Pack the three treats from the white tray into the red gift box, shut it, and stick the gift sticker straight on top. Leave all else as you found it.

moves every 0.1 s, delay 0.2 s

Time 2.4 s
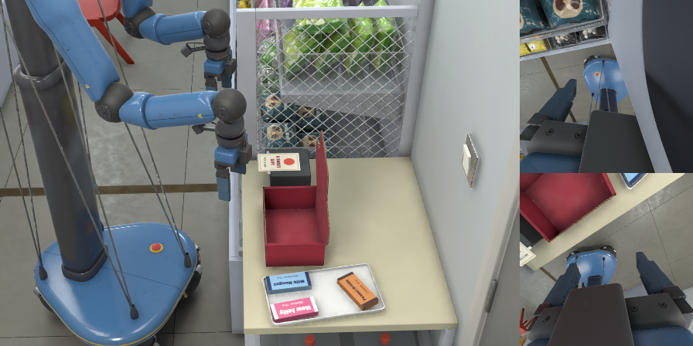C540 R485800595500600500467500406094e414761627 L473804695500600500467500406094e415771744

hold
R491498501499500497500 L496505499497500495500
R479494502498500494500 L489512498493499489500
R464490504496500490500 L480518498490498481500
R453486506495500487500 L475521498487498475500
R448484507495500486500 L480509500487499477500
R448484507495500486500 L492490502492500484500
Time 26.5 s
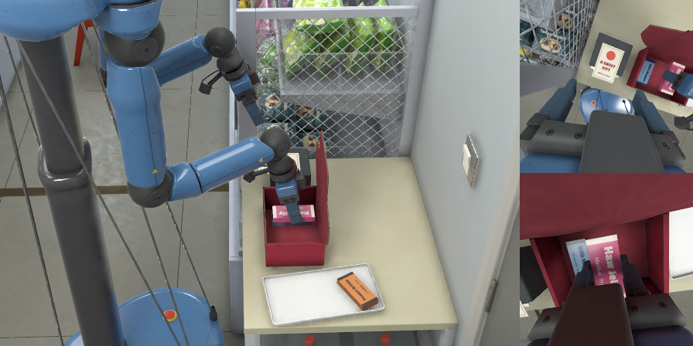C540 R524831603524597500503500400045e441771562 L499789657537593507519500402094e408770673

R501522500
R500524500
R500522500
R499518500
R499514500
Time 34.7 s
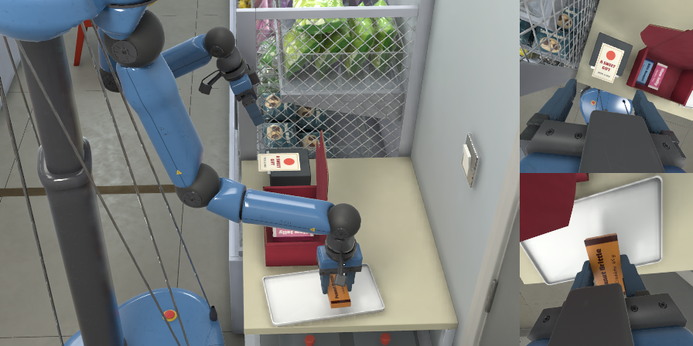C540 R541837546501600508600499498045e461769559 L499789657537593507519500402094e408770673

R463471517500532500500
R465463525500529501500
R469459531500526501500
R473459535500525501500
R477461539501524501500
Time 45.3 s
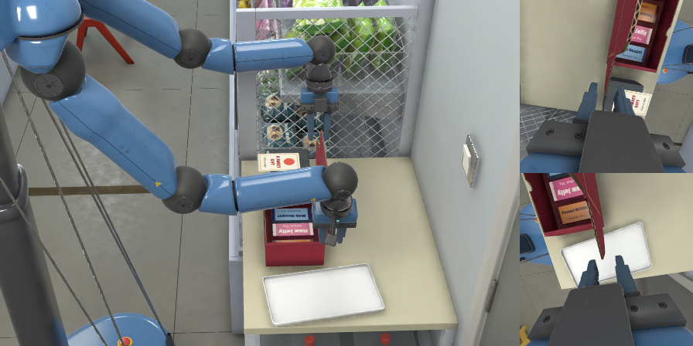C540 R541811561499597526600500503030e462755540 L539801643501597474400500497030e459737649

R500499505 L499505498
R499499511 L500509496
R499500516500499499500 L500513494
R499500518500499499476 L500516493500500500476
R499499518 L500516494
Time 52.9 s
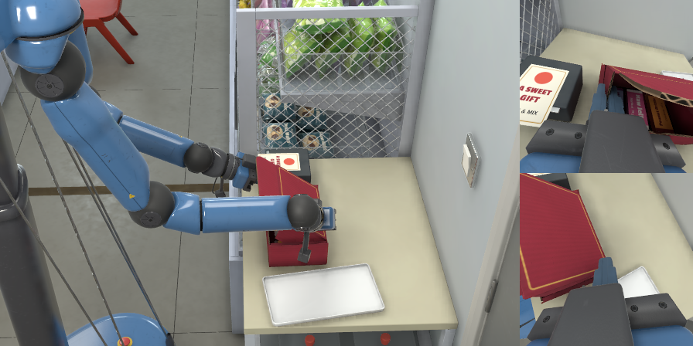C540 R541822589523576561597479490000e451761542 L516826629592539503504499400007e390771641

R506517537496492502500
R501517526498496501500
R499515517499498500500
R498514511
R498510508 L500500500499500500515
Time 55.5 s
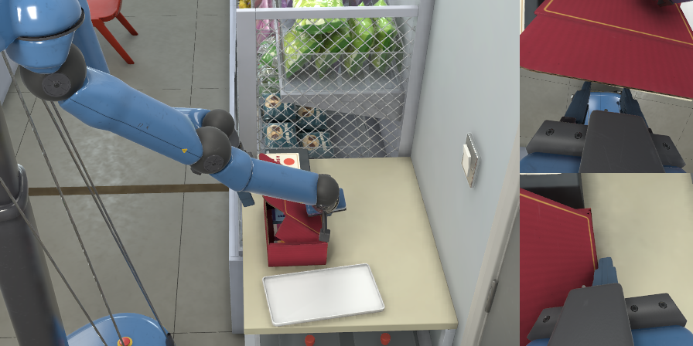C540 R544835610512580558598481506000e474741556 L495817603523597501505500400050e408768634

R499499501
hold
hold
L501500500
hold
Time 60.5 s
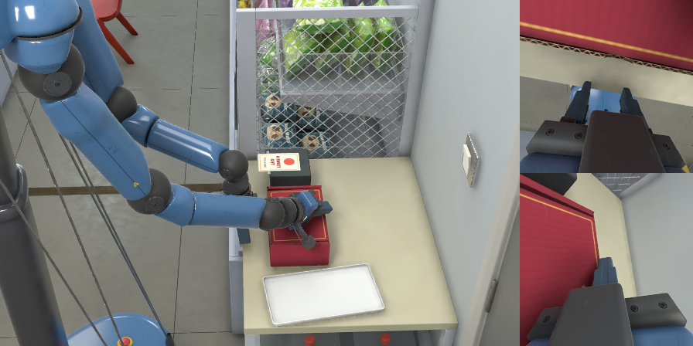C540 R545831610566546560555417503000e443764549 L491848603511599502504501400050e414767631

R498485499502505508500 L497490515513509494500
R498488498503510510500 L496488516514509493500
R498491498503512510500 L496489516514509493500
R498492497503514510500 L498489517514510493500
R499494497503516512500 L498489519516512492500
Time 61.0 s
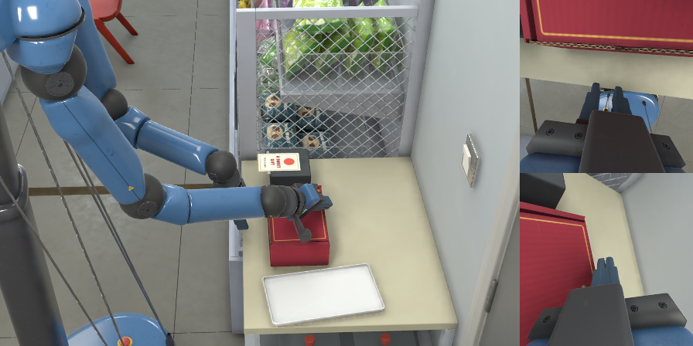C540 R544826609564555554568427493016e438766548 L490843611524595522490525404024e406769633

R499496496503518513500 L498489522518512491500
R499496495503520514500 L499490525519513489500
R497497495503523515500 L500490529521516487500
R496496495504525516500 L500491532523517486500
R495495494504526517500 L500492534523517485500
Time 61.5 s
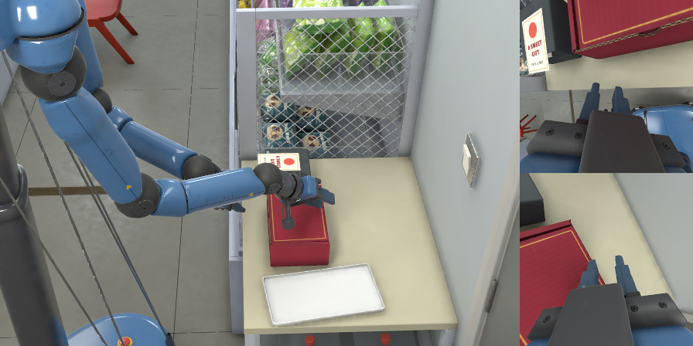C540 R543824607564569534576447463030e436766550 L489837624549576543475559423024e394771638

R495495495504526517500 L500493535523517484500
R495496495504526517500 L501495535523517484500
R495497496504523516500 L501496531521516485500
R496497497503520514500 L500497526518514487500
R496497497503518512500 L499497522516513489500
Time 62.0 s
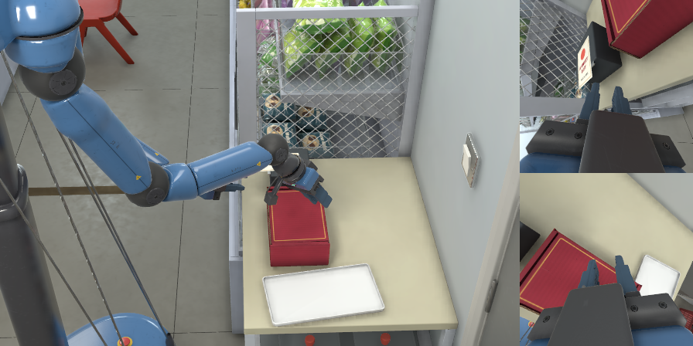C540 R540821604550586512562473426030e442762556 L490834643581537546479591464024e381770645

R495497497503516511500 L501497520514511490500
R495497497502515511500 L504497519513510491500
R495497497502516511500 L506497519512509491500
R496497498503517511500 L508499516510508493500
R495496498503521514500 L513500510
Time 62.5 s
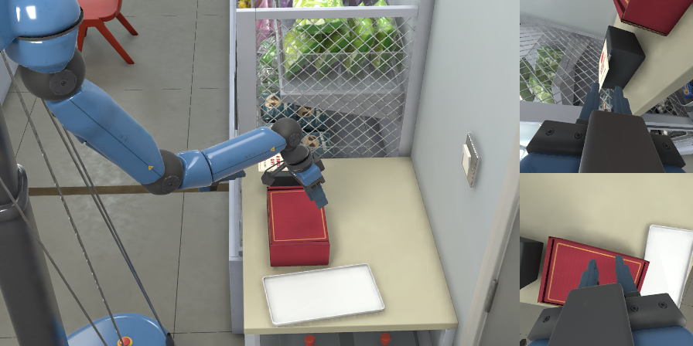C540 R537820603533594502539489409030e450758560 L491833655593510534492599493024e380770643

R494495498503522515500 L514500505502502499500
R494495498503519513500 L509500502
R495497498502514510500 L502500500500500500500
hold
R499498500501501501500 L499499500
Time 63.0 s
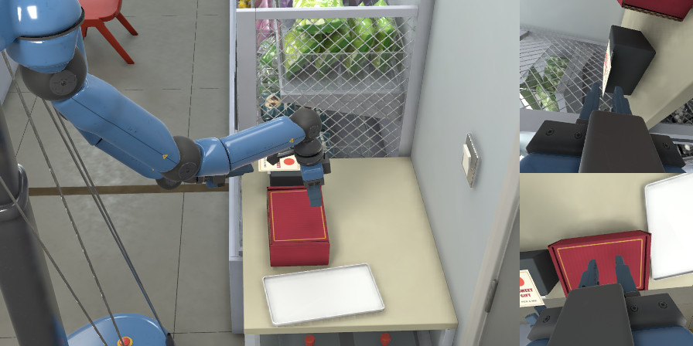C540 R535818602510600500505499400030e459752563 L496833658595506530495600498024e386771642

hold
R500500500500500500500
hold
hold
L504500500
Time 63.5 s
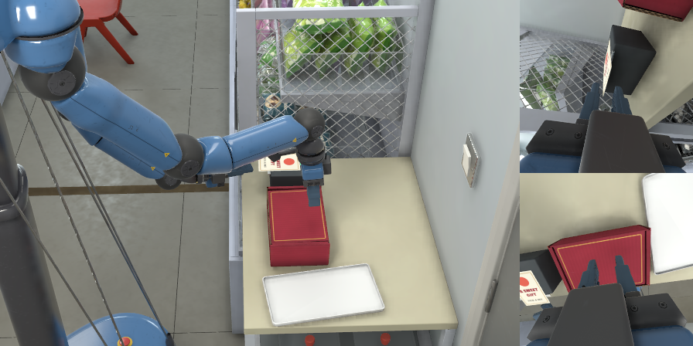C540 R534817602509600500504500400030e459751563 L496833658595506530495600498024e386771642

L508499500
L512499500
L514500500
L513500500
L509500500
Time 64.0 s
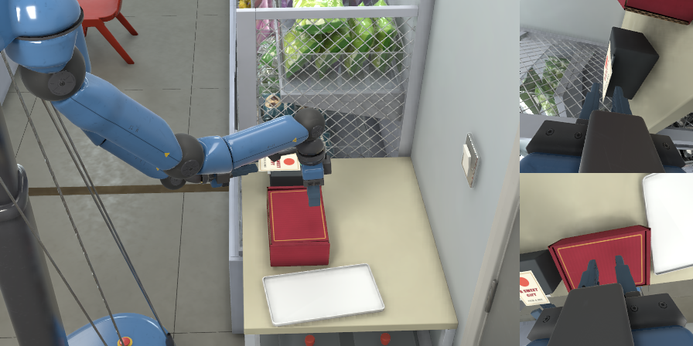C540 R534817602509600500504500400030e459751563 L501833658595505530495600498024e391771641

L505500500
hold
hold
L499499500500499500476
hold
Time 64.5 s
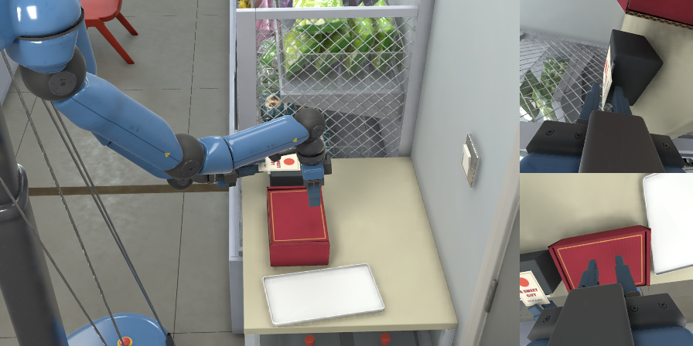C540 R534817602509600500504500400030e459751563 L503833658595505530495600498024e393771641

L500500500
hold
hold
hold
hold
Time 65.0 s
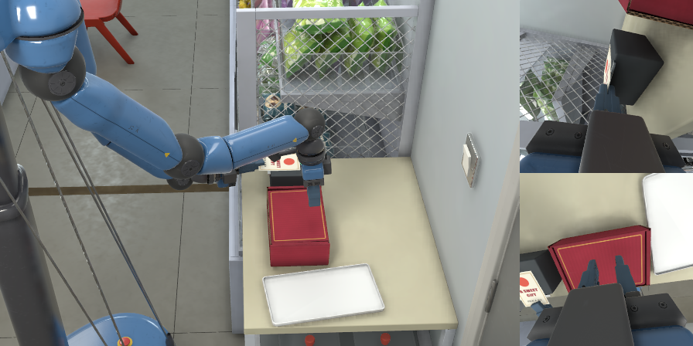C540 R534817602509600500504500400030e459751563 L503833658595505531495600498000e393771641

hold
L499494500
L498487500500501500500
L497481500
R499499500 L497477497
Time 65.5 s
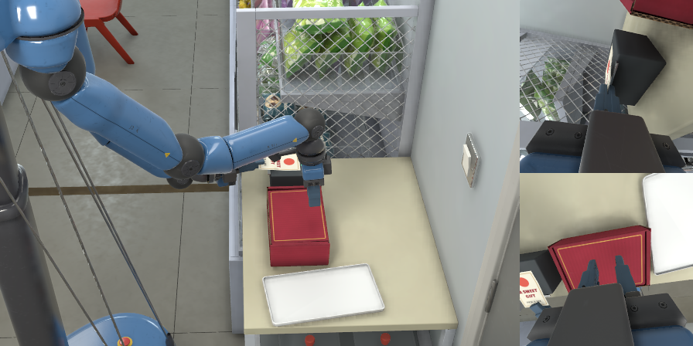C540 R535818602509600500504500400030e459751563 L503830658595505530495600499000e390771641

L500480484
L504487471
L509493462
L511498457
L512500455
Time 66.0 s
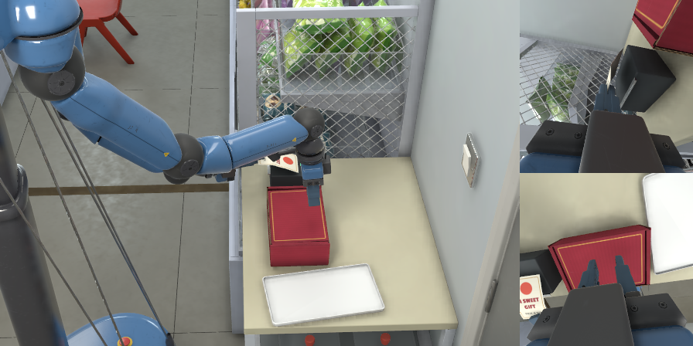C540 R534817602509600500504500400030e459751563 L504822647595505530495600499000e386771642

L511500455
L511500456
L511500456
L511500456
L511500457
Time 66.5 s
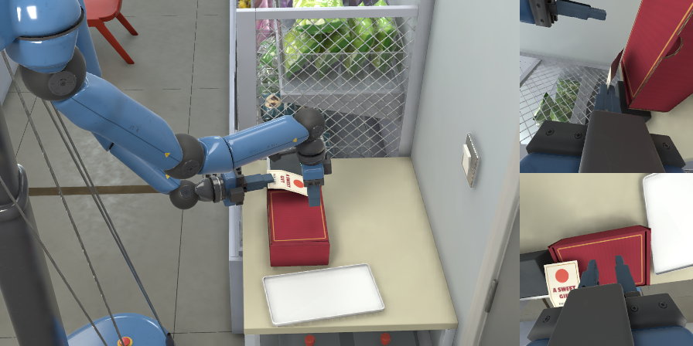C540 R534817602509600500504500400030e459751563 L510822622595505530495600499000e400770635

L509500463
L507500472
L504500485
hold
hold
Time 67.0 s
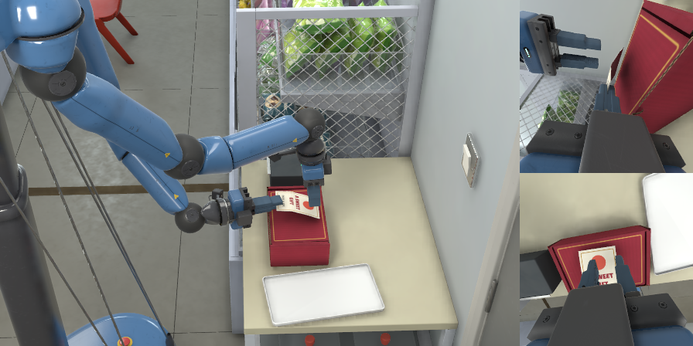C540 R534817601509600500504500400030e459751563 L515822604595505530495600499000e411766624

hold
hold
hold
L499500500
hold
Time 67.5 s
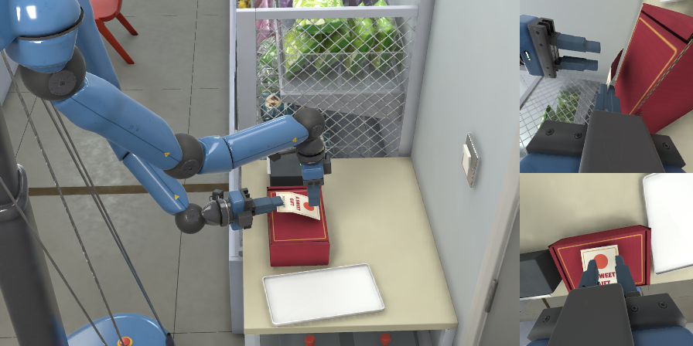C540 R534817602509600500504500400030e459751563 L514822605595505530495600499000e411766624

hold
hold
R499508503500500501500 L500503500499501501500
R499518506500501503500 L500506500499501502500
R500524508500501504500 L499509500499500502500
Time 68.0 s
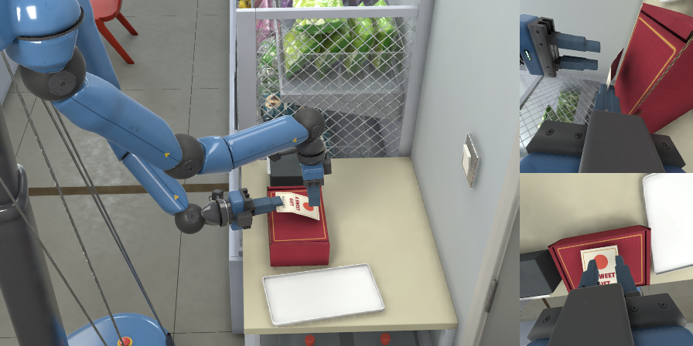C540 R534819602508600500504500400030e460751563 L514823605595506529495600498000e411766624

R500526509500501504500 L499511500499500503500
R500521505 L499510500
R500512501 L499507500500500502513
R499505500 L499503499
hold
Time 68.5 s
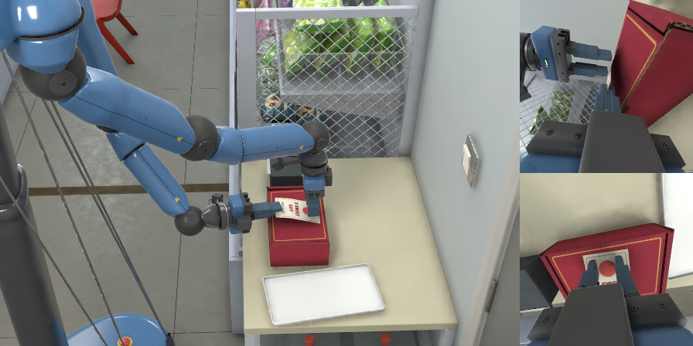C540 R534831605503600500503500400030e468742568 L514828605595510529490599497000e413765623

hold
R500501499 L500500500
R501506500
R500509500
R500506500
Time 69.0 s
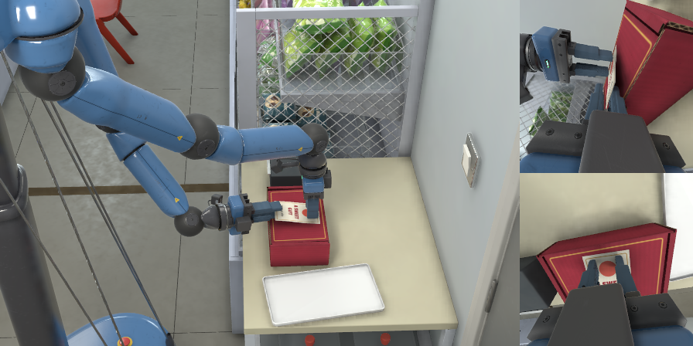C540 R534832605503600500503500400030e469741569 L514828604595510529490599497013e413765622

hold
hold
hold
hold
hold
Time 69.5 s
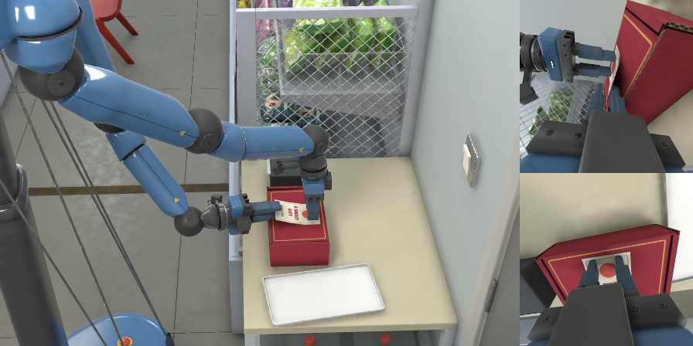C540 R534832605503600500503500400030e470740570 L513828604595510529490599497013e413765622

hold
L502501500
hold
hold
R499504500
hold
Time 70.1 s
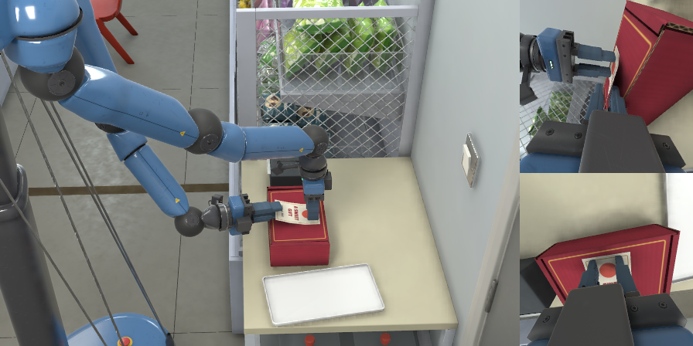C540 R534832605503600500503500400030e470740570 L514828604595510529490599497013e414765622

L496500500
L487500501
R499502500 L479500506499500500500
R499497500 L473499513
R494494500 L472497523
R485492500 L474495532
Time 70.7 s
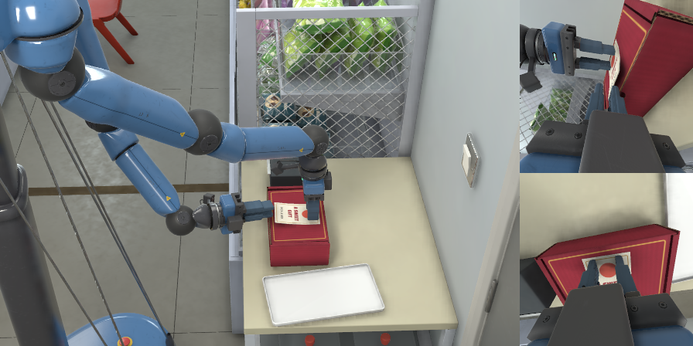C540 R534832605503600500503500400030e469741569 L505828607595511529490599496013e403769629

R477496499 L476493538500499500540
R477503498 L479489541500499500540
R484508499 L482486541500500499540
R494509500 L484485541500500499540
R500507500 L487487537501500500540
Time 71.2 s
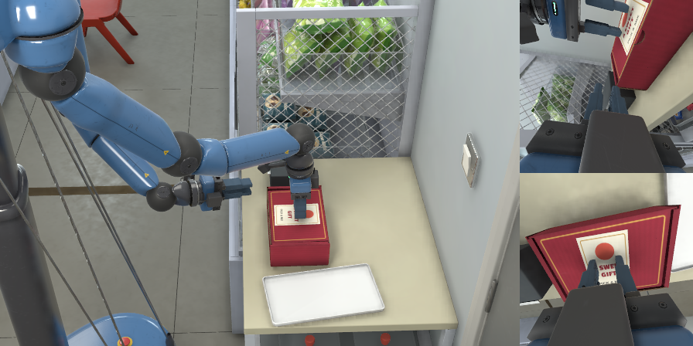C540 R525832605503600500503500400030e457752565 L493823628595511530490599496030e382770646

R501504500 L490489531501500500540
R500502500 L493492520500500500535
R501499500
R498495500
R494491500 L501500500
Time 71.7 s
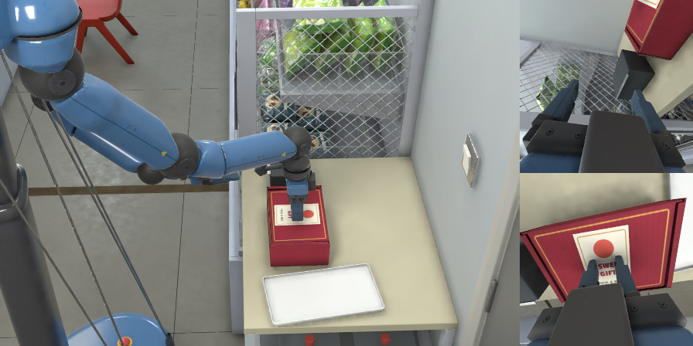C540 R524833605503600500503500400030e457752565 L487818641595512529489599496094e369768649

R486492499
R478496499
R479501499
R487507499
R494510500
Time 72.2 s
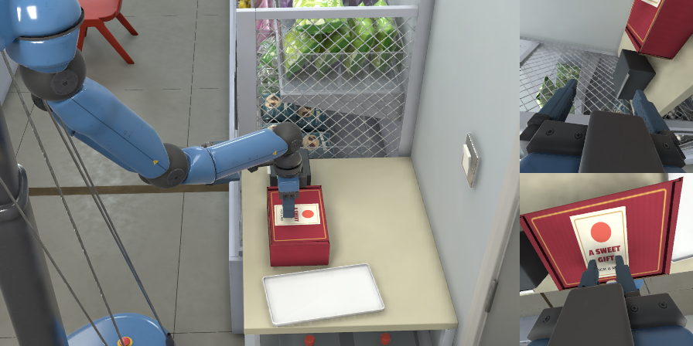C540 R517830605503600500503500400030e449758561 L488818641595511529489599496094e369768649

R499510500
R500506500
R500504500
hold
hold
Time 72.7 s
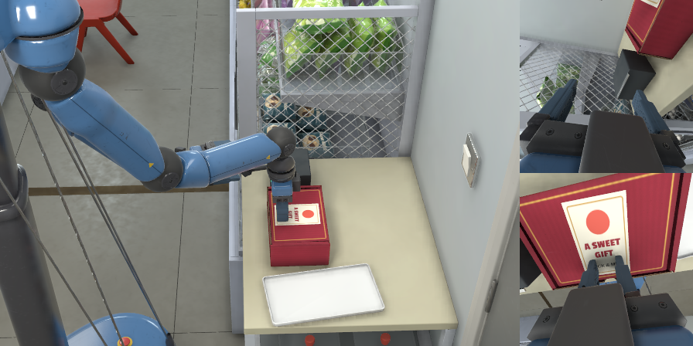C540 R515833605503600500503500400030e448758561 L488818641595511529489599496094e370768649

hold
R500490499
R499476496500500499540
R496467485500500494540
R490466472500500489540
R487465464500501486540
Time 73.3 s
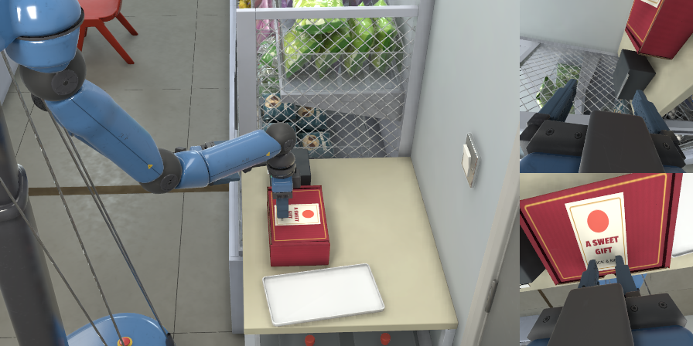C540 R515826603505600500503500400030e443762558 L488818642595511529489599496094e369768649

R486466460500500484540
R488471464500500486530
R491477472500500489500
R496486484500500493500
R499495495
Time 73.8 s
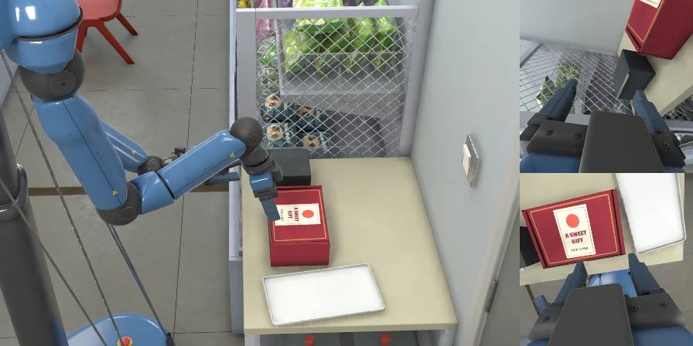C540 R508809585531595501503500400074e422770543 L488818641595511529489599496094e369768649

hold
hold
hold
hold
hold
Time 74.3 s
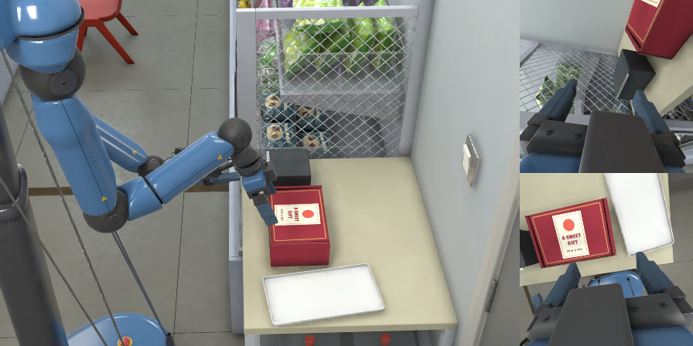C540 R508806582534594501503500400094e421770542 L488818641595511529489599496094e369768649

hold
hold
hold
hold
hold
